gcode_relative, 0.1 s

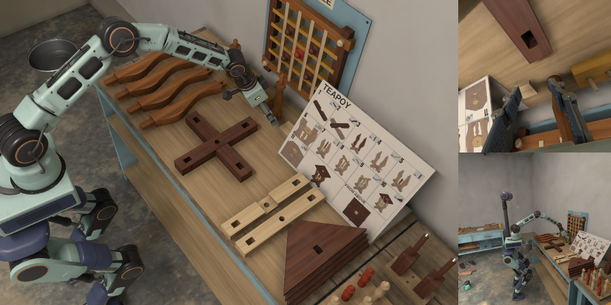R 770 -55 84, 42 -15 -90, 16 98 -9, 59. Base. Camera 139 -860 1247, 30 51 -81, 87 -49 1

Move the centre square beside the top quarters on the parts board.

G91 G1 X11.1 Y-13.4 Z0.3 A0.2 B-1.2 C3.9 S58.9
